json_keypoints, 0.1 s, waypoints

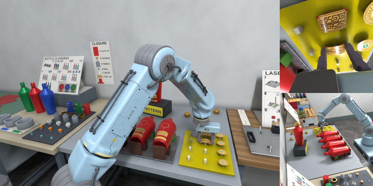R 500 -310 22, 1 -1 -100, -3 -100 1, 45. Base. Camera -189 -294 500, 88 33 -34, 32 -94 -8
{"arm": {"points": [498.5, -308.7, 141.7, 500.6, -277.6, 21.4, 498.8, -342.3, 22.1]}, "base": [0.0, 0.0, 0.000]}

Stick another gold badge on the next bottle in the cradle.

{"arm": {"points": [498.4, -304.4, 162.7, 500.4, -278.2, 42.4, 499.0, -333.4, 43.0]}}
